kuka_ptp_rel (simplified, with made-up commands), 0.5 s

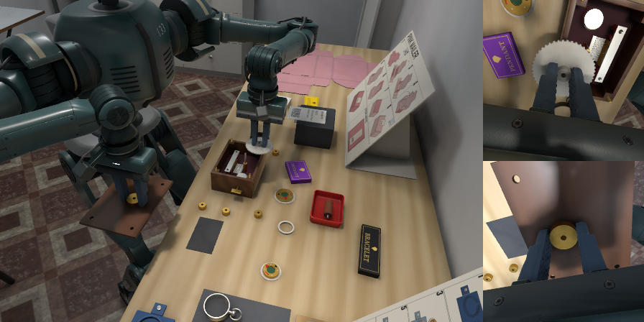R joints 99 62 -91 135 -82 92 -41, 319 -215 133, 0 -1 -100, -92 -40 0, 29. L joints 86 37 -80 116 -90 98 11, 389 115 124, 0 0 -100, -92 -39 0, 15. Torso joints 329. Base. Camera 804 -472 646, -48 60 -63, 77 64 2

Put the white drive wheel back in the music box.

R: PTP_REL {A1 0.01, A2 0.02, A3 0.01, A4 0.05, A5 0.00, A6 0.00, A7 0.03}
R: GRIP(0.1)
L: PTP_REL {A1 -1.82, A2 -2.00, A3 -1.47, A4 3.82, A5 -2.07, A6 -1.34, A7 5.62}
L: GRIP(0.0)
